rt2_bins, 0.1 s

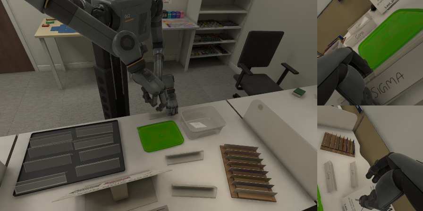R 481 -326 397, 0 1 -100, 100 0 0, 40, tips 17 18 124, 26 74 124, 6 75 125, -13 40 66. L 400 -3 26, 11 -4 -99, -76 64 -11, 47, tips 13 16 120, 24 -49 121, 6 -48 117, -13 -46 113. Base. Camera 738 -714 814, -38 63 -68, 82 57 7

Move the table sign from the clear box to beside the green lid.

0 128 128 128 128 128 128 149 128 128 128 128 128 128 128 128 128 128 128 128 128 128 127 128 128 128 168 128 128 128 128 128 128 128 128 128 128 128 128 128 128 128
